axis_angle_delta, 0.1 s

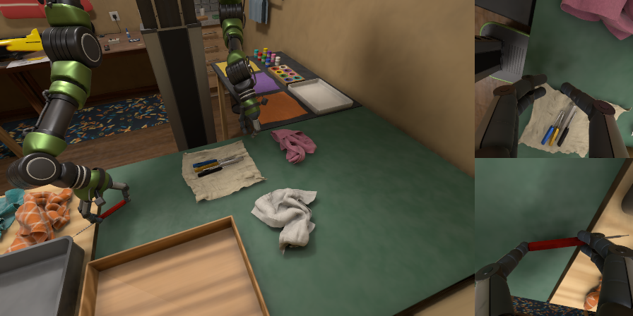R 508 -332 44, 0 0 -100, 42 -91 0, 76, tips 0 -47 145, 12 44 146, -12 49 146. L 337 191 63, 0 0 -100, 97 24 0, 22, tips 0 20 145, 12 -19 147, -12 -19 146. Base. Camera 986 -65 600, -68 21 -70, 32 95 -4

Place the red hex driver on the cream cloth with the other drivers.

right position: -0.1 0.5 0.1; rotation: 0.06 0.16 -0.98 0.5; gripper: 6.2; thumb: 0.0 1.0 -0.1; index: 0.0 -0.8 0.0; middle: 0.0 -1.0 0.0
left position: 0.0 0.0 0.0; gripper: 2.2; thumb: 0.0 0.0 0.0; index: 0.0 -0.1 0.0; middle: 0.0 0.0 0.0
base: 0.0 0.0 0.0
